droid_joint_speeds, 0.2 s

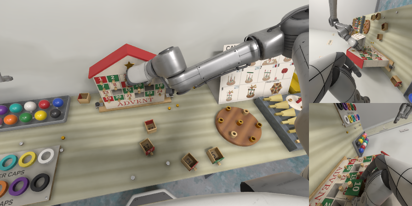R joints 79 54 -99 124 21 -35 26, 594 -25 188, 56 -2 -83, 3 100 0, 26, tips 14 21 134, 16 77 135, 7 49 68, -11 46 60. L joints 101 110 -123 113 -16 36 37, 537 398 340, 68 -10 -72, 12 99 -3, 34, tips 13 -16 134, 16 -85 136, 7 -47 80, -11 -43 71. Torso joints 748. Base. Camera 128 -12 658, 59 -11 -80, -18 -98 0

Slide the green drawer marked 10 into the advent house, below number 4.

[0.00, 0.00, 0.00, 0.00, 0.00, 0.00, 0.00, 0.74, 0.002, -0.020, 0.002, -0.002, 0.026, 0.003, 0.000, 0.000, 0.000, 0.000, 0.000, 0.000, 0.00, 0.00, 0.00, 0.00, 0.00, 0.00, 0.00, 0.67, 0.000, 0.000, 0.000, 0.000, 0.000, 0.000, 0.000, 0.000, 0.000, 0.000, 0.000, 0.000, 0.000, 0.000, 0.000, 0.00]
